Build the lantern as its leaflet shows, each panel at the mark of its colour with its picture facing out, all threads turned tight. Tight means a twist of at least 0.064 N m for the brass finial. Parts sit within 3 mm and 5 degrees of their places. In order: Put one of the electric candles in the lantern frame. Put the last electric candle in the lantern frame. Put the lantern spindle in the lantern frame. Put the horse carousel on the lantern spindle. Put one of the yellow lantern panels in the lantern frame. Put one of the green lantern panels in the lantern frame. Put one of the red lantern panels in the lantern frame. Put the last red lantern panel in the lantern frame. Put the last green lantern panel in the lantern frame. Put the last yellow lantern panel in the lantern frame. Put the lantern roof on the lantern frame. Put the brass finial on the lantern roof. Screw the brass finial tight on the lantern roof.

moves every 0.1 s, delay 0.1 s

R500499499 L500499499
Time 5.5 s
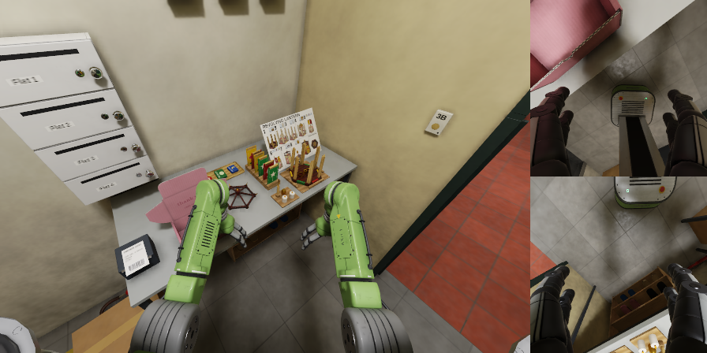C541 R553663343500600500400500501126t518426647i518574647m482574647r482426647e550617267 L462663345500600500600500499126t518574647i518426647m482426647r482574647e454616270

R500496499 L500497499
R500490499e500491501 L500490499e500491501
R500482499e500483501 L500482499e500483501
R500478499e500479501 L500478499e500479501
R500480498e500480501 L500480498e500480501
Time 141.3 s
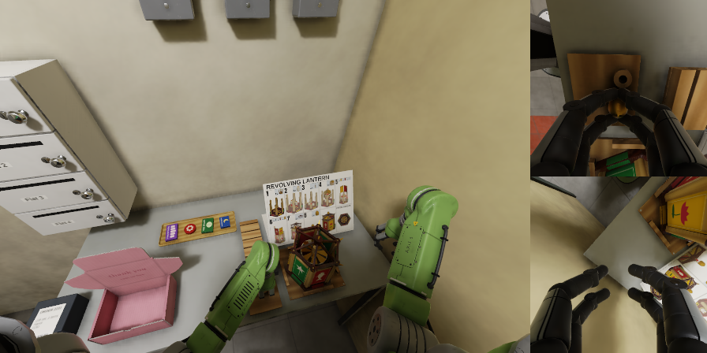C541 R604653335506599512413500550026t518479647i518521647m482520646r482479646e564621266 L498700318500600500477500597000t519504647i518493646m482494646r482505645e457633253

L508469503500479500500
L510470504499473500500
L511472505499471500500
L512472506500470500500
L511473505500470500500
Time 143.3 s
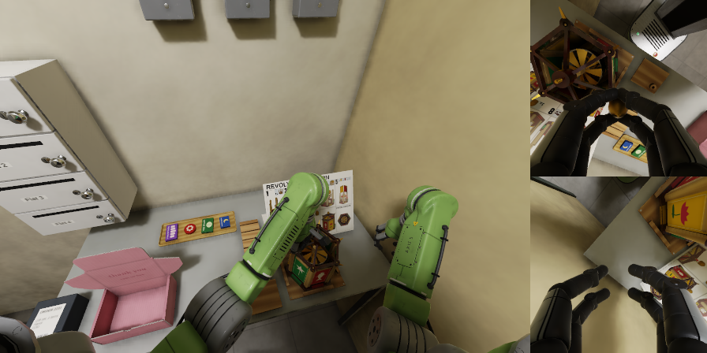C541 R604653335507599512413500550026t518479647i518521647m482520646r482479646e564621266 L525643331500600500430500429000t519504647i518493646m482494646r482505645e479608276

L525497511501470499500
L526499511501471499500
L524499510501472499500
L522499510501474499500
L518499508501479499500
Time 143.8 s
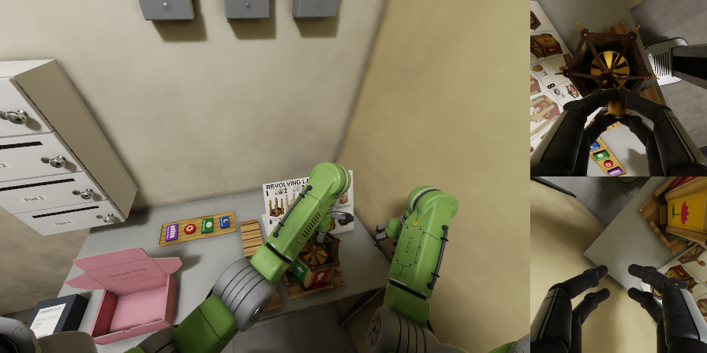C541 R603653335507599512413500550026t518479647i518521647m482520646r482479646e563621266 L539642337499600500479500402000t519504647i518493646m482494646r482505645e490607284

L512499505501485499500
L506499502501491499500
hold
Le496481497
hold
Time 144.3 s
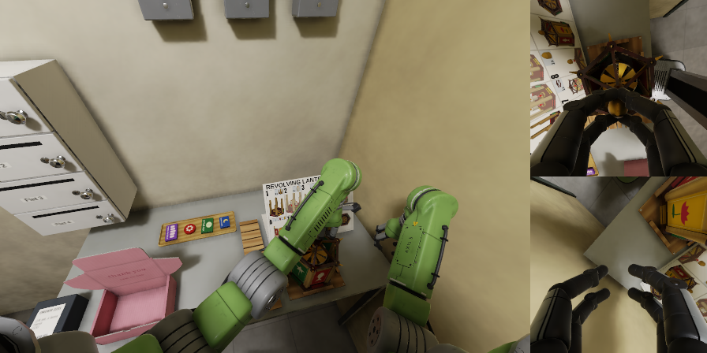C541 R603653335507599512413500550026t518479647i518521647m482520646r482479646e563621266 L545642340500600500504500400000t519504647i518493646m482494646r482505645e495607288

hold
hold
hold
L498499498
Le496480497
hold
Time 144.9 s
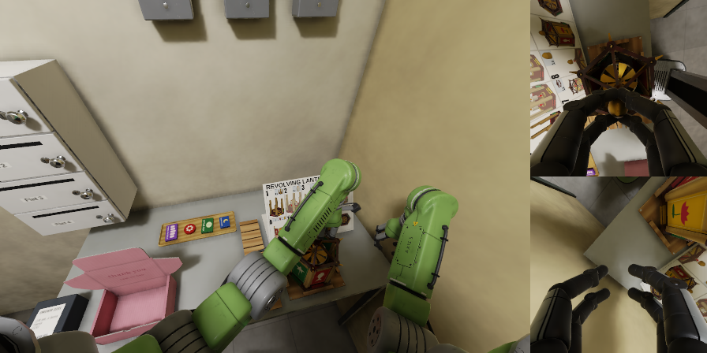C541 R603653335506599512413500550026t518479647i518521647m482520646r482479646e563621266 L545642340500600501503501400000t519504647i518493646m482494646r482505645e495607288

Le497479497
Le497479497
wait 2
L498500499500496500500
L498501499500491500500
L499502499500486500500
L499503498500484500500
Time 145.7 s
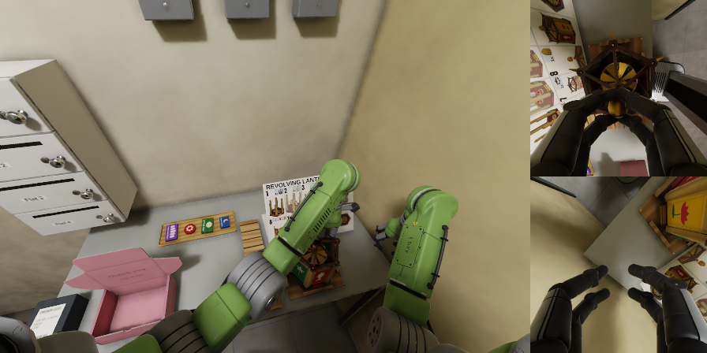C541 R603653335506599512413500550026t518479647i518521647m482520646r482479646e563621266 L545642340500600500510500401000t519504647i518493646m482494646r482505645e495608288

L499503498500486500500
L498503498500490500500
L498504499500495499500
L499506499
L499505499
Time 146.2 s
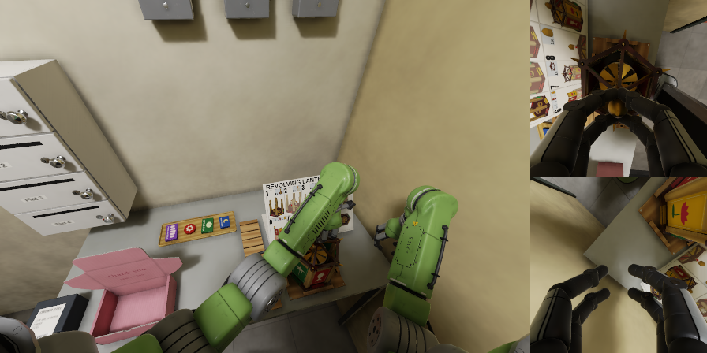C541 R603653335506599512413500550026t518479647i518521647m482520646r482479646e563621266 L545645340500600500531500405000t519504647i518493646m482494646r482505645e495610288

L499504499
L498503498
hold
hold
hold
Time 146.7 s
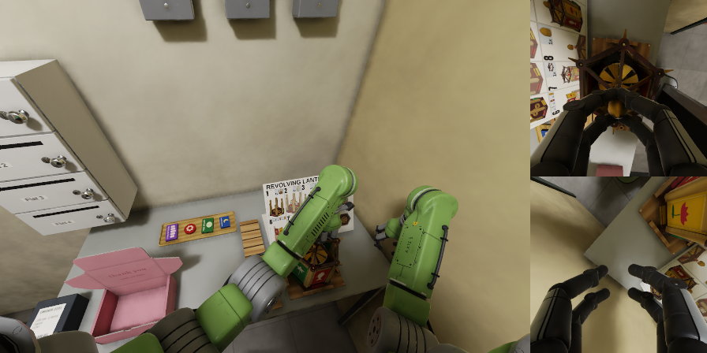C541 R603653335506599512413500550026t518479647i518521647m482520646r482479646e564621266 L545646340500600500531500405000t519504646i518493646m482495646r482505645e495612288

L499502498500511501500
L499502499500525501500
L499501499500539500500
L499501498500549500500
L499501498500553500500
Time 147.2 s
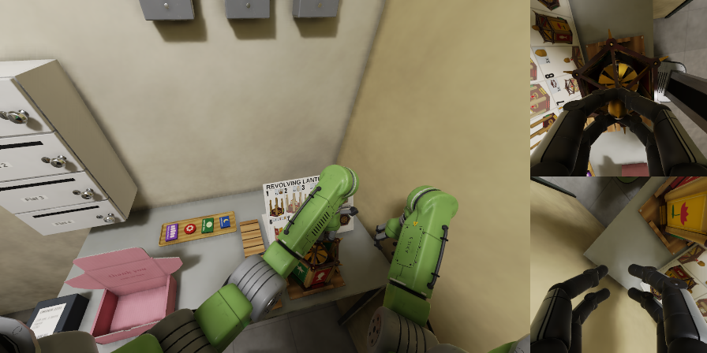C541 R604653335507599512413500550026t518479647i518521647m482520646r482479646e564621266 L545646340500600500497500400000t519504646i518493646m482495646r482505645e495610288

L499501498500555500500
L499501498500555500500
L499501498500555501500
L499501498500555501500
L499501498499555500500
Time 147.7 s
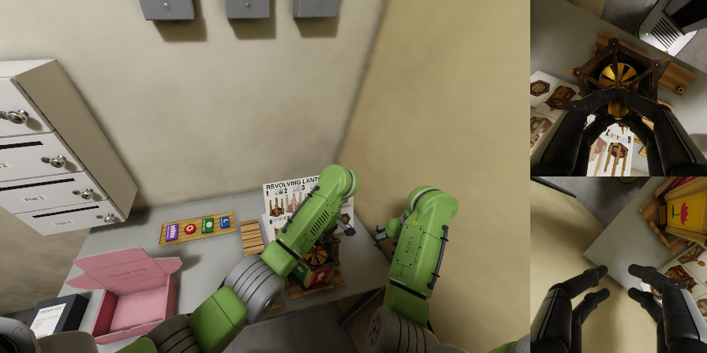C541 R604653335507599512413500550026t518479647i518521647m482520646r482479646e564621266 L545646340500600501414500450000t519504646i518493646m482495646r482505645e494607287

L499501498499554500500
L499501498500554500500
L499501498500555500500
L499501498500555500500
L499501498500554500500
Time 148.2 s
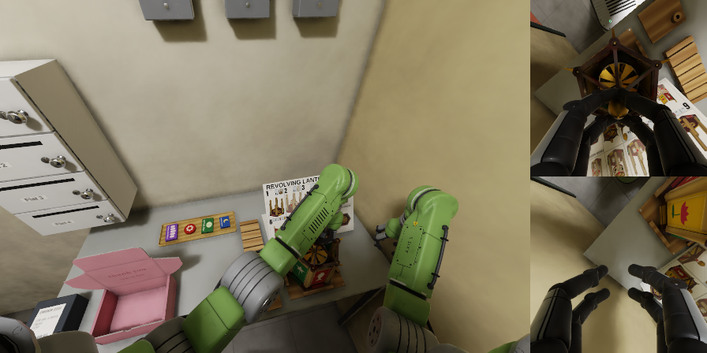C541 R604653335506599512413500550026t518479647i518521647m482520646r482479646e564621266 L545647340500600500412500548000t519504646i518493646m482495646r482506645e493602286

L499501498500555500500
L499501498500555501500
L499501498500554501500
L499501498500554500500
L498501498500554500500
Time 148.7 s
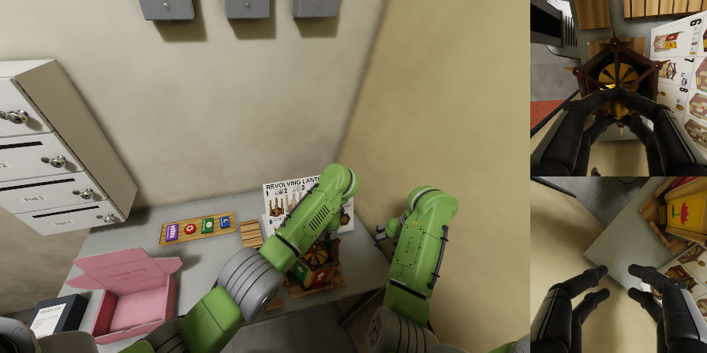C541 R604653335506599512413500550026t518479647i518521647m482520646r482479646e564621266 L545647340500600500496500600000t519504646i518493646m482495646r482505645e492597285

L498500498500554500500
L499500498500554500500e499499500
L499501498500554500500e500503501
L498500498500554500500e500502501
L498500498500554500500e500501500
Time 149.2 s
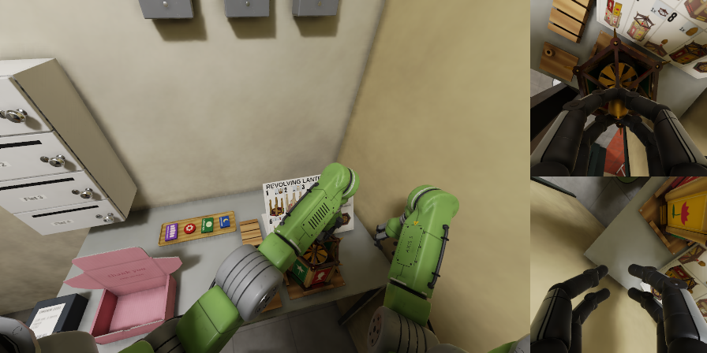C541 R603652335507599512413500550026t518479647i518521647m482520646r482479646e564620266 L545646340500600500584500554000t519503646i518493646m482495646r482505645e492594285

L499500499500554500500
L499500499500554500500
L498500499500554500500
L498500499500554500500
L499500499500552500500
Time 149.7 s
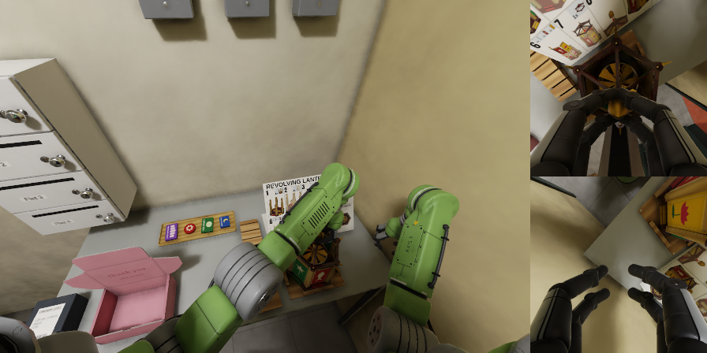C541 R603652335507599512413500550026t518479647i518521647m482520646r482479646e564620266 L545646340500600500590500456000t519503646i518493646m482495646r482506645e492591285

L499500499500542500500
L499500499500530499500
L499500499500516499500
L499500499500505500500
L499500499
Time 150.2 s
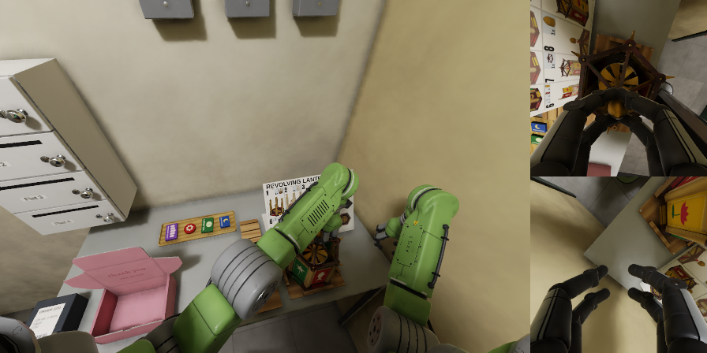C541 R603652335507599512413500550026t518479647i518521647m482520646r482479646e564620266 L545646340500600500541500409000t519503646i518493646m482495646r482505645e491588284

hold
hold
Lt499493495i500513493m500512494r500488494
Re500499501 L499499499500498500500t499503499i500501498m500500499r500500499e501506502
L499499499500489500500t500510500i500493500m500491501r500508501
L499499499500478500500t500510501i500492501m500491501r500509501
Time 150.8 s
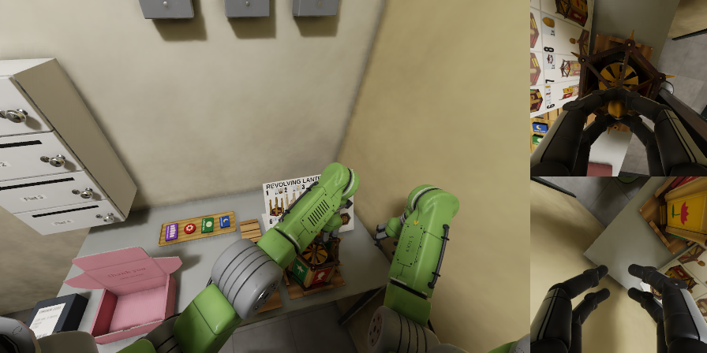C541 R603652335507599512413500550026t518479647i518521647m482520646r482479646e564620266 L545646340500600500542500409000t519505646i518493646m482494646r482506645e491589285

L499498499500464500500t500508501m500492501
L498499498500453500500
L498499498501449500500t500501500
L499499499501449500500
L499499499500448500500
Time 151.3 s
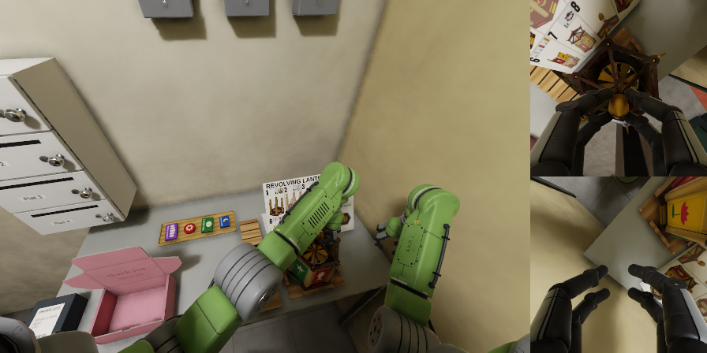C541 R603652335506599512413500550026t518479647i518521647m482520646r482479646e563619266 L545645340500600500591500459014t519515647i518485647m482485647r482515646e492593285

L499499499500448500500
L499499499500449500500
L499499498500448499500
L498499499500448500500
L498500499500449500500
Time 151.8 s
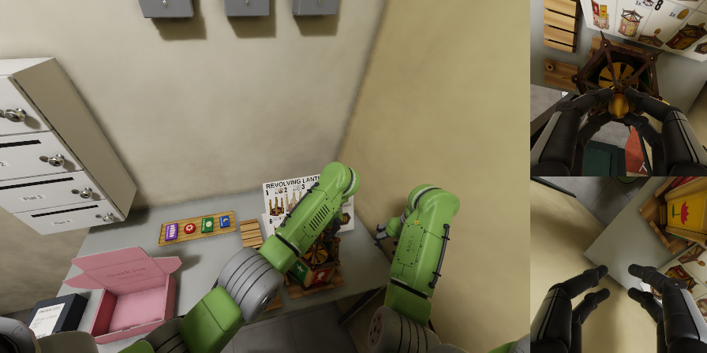C541 R603652335506599512413500550026t518479647i518521647m482520646r482479646e563619266 L545645340500600500584500554014t519515647i518485647m482485647r482515646e492599285

L499499499500448500500
L499499498500448500500
L499499499500449500500
L499499499500449500500
L499499499500448500500
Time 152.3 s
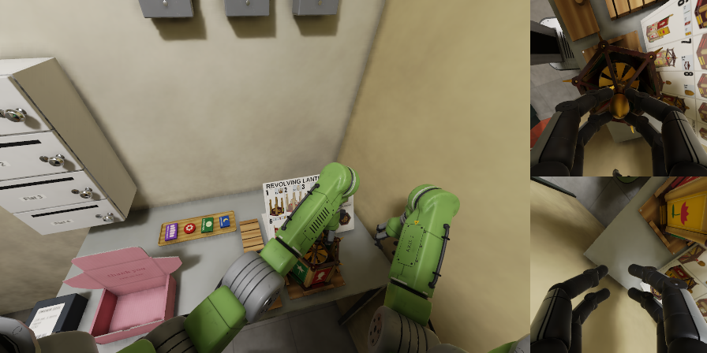C541 R603652335506599512413500550026t518479647i518521647m482520646r482479646e563619266 L545645340500600500501500600014t519515647i518485647m482485647r482515646e493604287

L499499498500449500500e501501502
L499498498500449500500e500496501
L498499498500448500500e500498501
L498500499500448500500e500500502
L499499500500448500500e500499502
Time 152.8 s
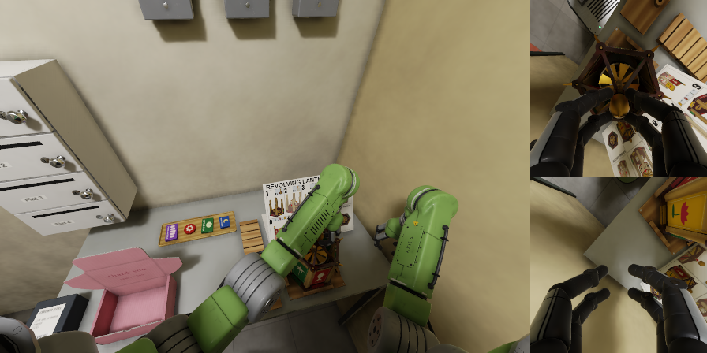C541 R603653335507599512413500550026t518479647i518521647m482520646r482479646e563620266 L545646340500600500417500556014t519515647i518485647m482485647r482515646e494606287

L499498499500449500500e500500502
L499499499500449500500e500501501
L499499499500448500500e500500501
L498499498500448500500e499499501
L498499498501448500500e499499501
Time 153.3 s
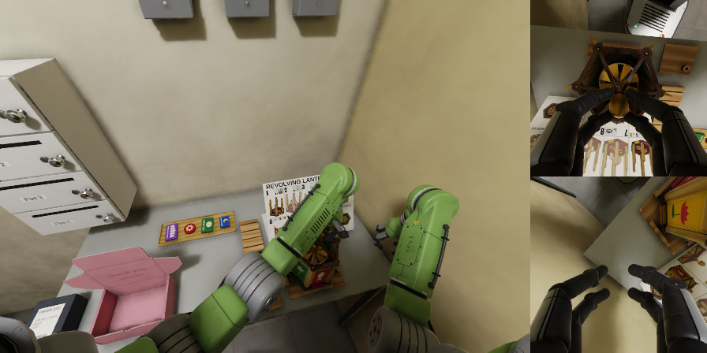C541 R603652335506599512413500550026t518479647i518521647m482520646r482479646e563620266 L545645340500600500408500462014t519515647i518485647m482485647r482515646e494606287

L499499499501448500500e500500501
L499499499500449499500
L499499499500451499500
L499499499500459500500
L499499498500471500500
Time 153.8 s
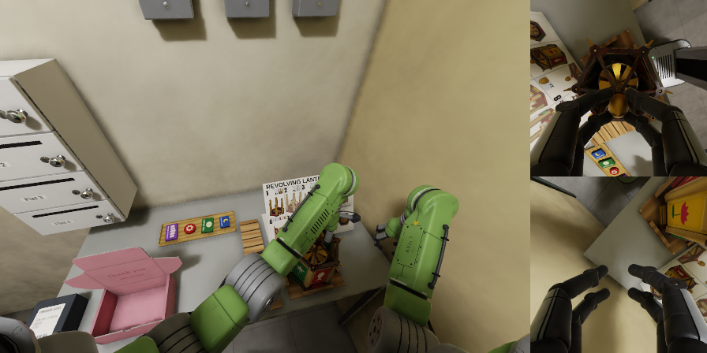C541 R603652335506599512413500550026t518479647i518521647m482520646r482479646e563620266 L545646340500600500480500402014t519515647i518485647m482485647r482515646e494608288

L498498498501485500500
L498499499501495500500
hold
hold
Lt500497500i500503500m500503500r500498500
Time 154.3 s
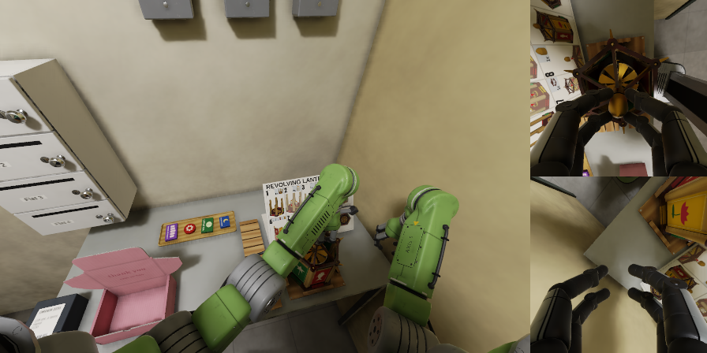C541 R603652335507599512413500550026t518479647i518521647m482520646r482479646e563620266 L545646340500600500508500400014t519515647i518485647m482485647r482515646e494609288

Lt500495500i500505500m500505500r500495500
Lt500495500i500505500m500505500
Lt500495500i500505500m500506500r500495500
Lt500495500i500505500m500506500r500495500
Lt500495500i500505500m500506500r500495500
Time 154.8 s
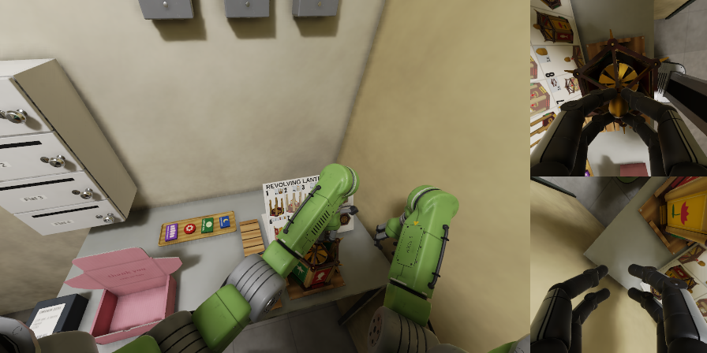C541 R603652335506599512413500550026t518479647i518521647m482520646r482479646e563620266 L545646340500600500508500400002t519509647i518491647m482490647r482510647e494609288

Lt500496500i500505500r500494500
Lt500494497i500508496m500509496r500492496
Lt500490494i500515491m500516491r500486492
Lt500486492i500521488m500521488r500481489
Li500520489
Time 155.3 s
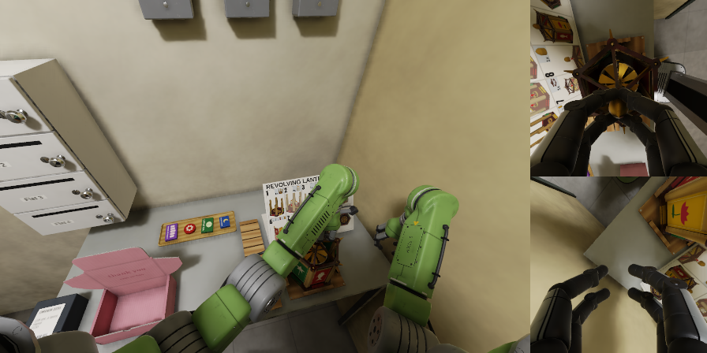C541 R603652335506599512413500550026t518479647i518521647m482520646r482479646e563620266 L545646340500600500508500400000t519506646i518494646m482494646r482506646e494609288

L499499498i500519490
L499500498500502500500
L498500498500511500500
L498499498500522500500
L499499499500536500500
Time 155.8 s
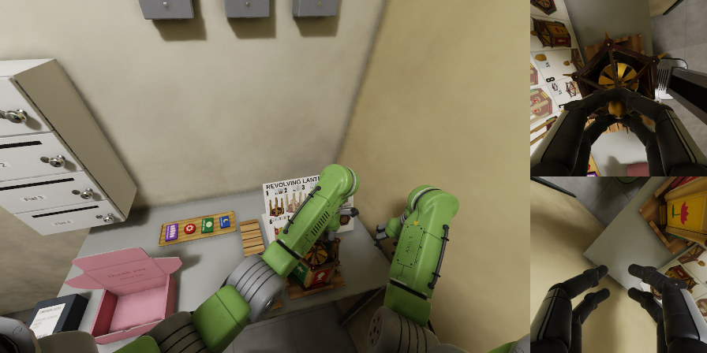C541 R603652335506599512413500550026t518479647i518521647m482520646r482479646e563620266 L545646340500600500496500400000t519505646i518494646m482495646r482506646e494609287

L499499499500547500500
L498499498500551500500
L498499498500551500500
L499499499500552500500
L499499499500552500500
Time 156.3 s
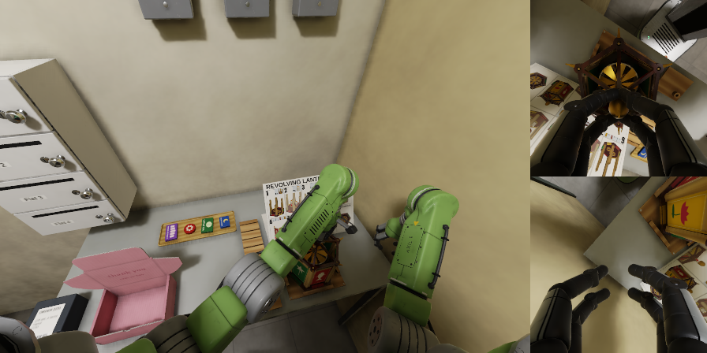C541 R603652335506599512413500550026t518479647i518521647m482520646r482479646e563620266 L545646340500600500419500441000t519505646i518494646m482495646r482506646e493606286

L499499499500552500500
L499499499500551500500
L498499499500551500500
L498499499500551500500
L499499498500552500500
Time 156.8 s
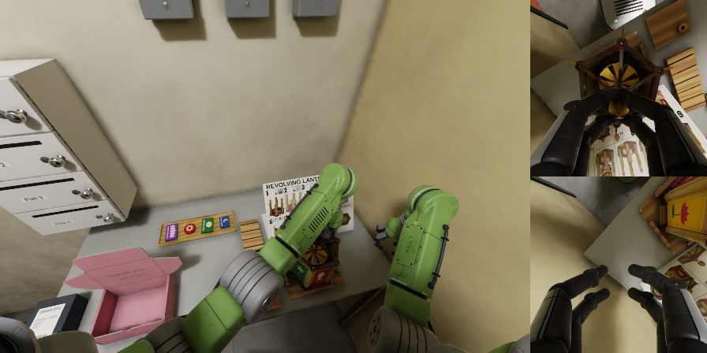C541 R603652335506599512413500550026t518479647i518521647m482520646r482479646e563620266 L545646340500600500406500535000t519505646i518494646m482495646r482506646e493602286

L499499498500552500500
L499499499500552500500
L499499499500552500500
L499499499501551500500
L499499499501551499500
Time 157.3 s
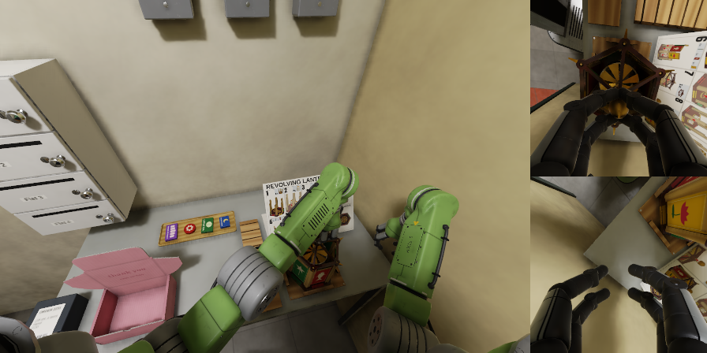C541 R603652335507599512413500550026t518479647i518521647m482520646r482479646e563620266 L545646340500600500478500598000t519505646i518494646m482495646r482506646e492597286

L498499499500552500500e500497501
L498499499500552500500
L499499499500552500500e501499501
L499499499500552500500e501502501
L499499498500552500500
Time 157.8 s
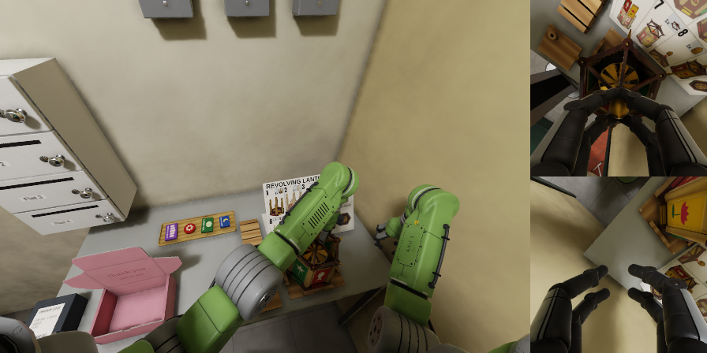C541 R603652335506599512413500550026t518479647i518521647m482520646r482479646e563619266 L545645340500600500570500572000t519505646i518494646m482495646r482506646e492594285

L499499498500551499500
L499499499500552499500
L499499499500552500500
L499499499501551500500
L499499499500551499500
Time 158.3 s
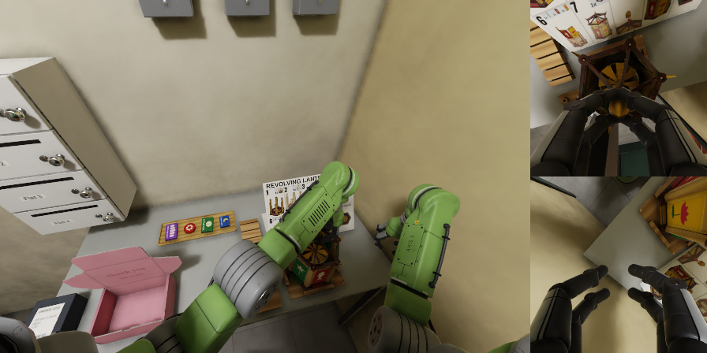C541 R603651335507599512413500550026t518479647i518521647m482520646r482479646e564619266 L545645340500600500598500481000t519505646i518494646m482495646r482506646e492590285

L499499499500552500500
L499499499500550500500
L499499498500540500500
L499499498500529499500
L499499498500516499500
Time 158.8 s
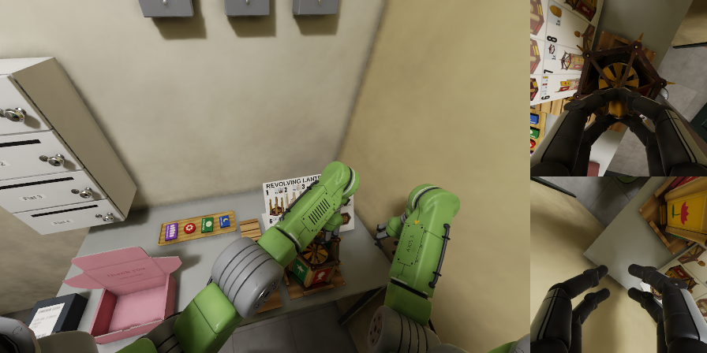C541 R603651335506599512413500550026t518479647i518521647m482520646r482479646e564619266 L545645340500600500549500413000t519505646i518494646m482495646r482506646e492587285

hold
hold
hold
hold
Lt499490495i500517492m500516492r500484492e501503502
L499498499500498500500t499498498i500507496m500506496r500494496
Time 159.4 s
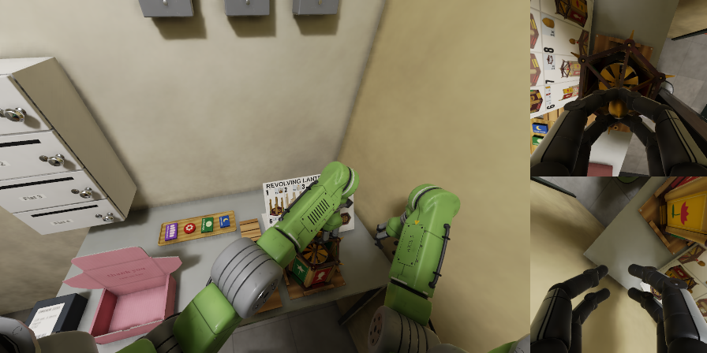C541 R603651335507599512413500550026t518479647i518521647m482520646r482479646e564619266 L545645340500600500541500409000t519505646i518494646m482495646r482506646e491587284

L499498499500489500500t499507500i500495500m500494500r500505500
L499498499500478500500t499509501i500491501m500490501r500509501
L498499498500464500500i500491501
L498499499500453500500t500505501i500492501m500494501r500507501
L498500499500449500500t500502500i500497500r500503500
